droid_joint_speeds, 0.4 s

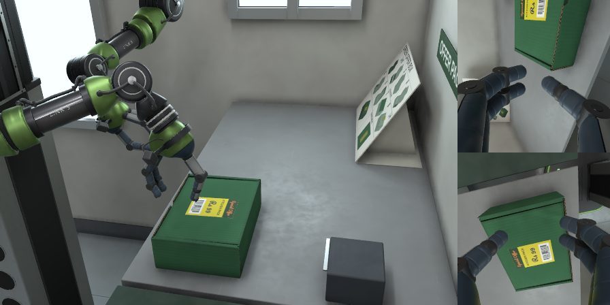R joints -34 -20 123 -25 -74 -139, 356 -89 211, -2 0 -100, -99 12 2, 60, tips 0 -40 145, 12 38 147, -12 38 147. L joints -104 -47 127 -15 -84 107, 204 147 193, 82 1 -57, -57 0 -82, 18, tips 0 18 146, 12 -17 147, -12 -17 146. Torso joints 816. Base. Camera 677 -841 724, -23 85 -47, 97 24 -5

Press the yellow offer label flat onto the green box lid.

done
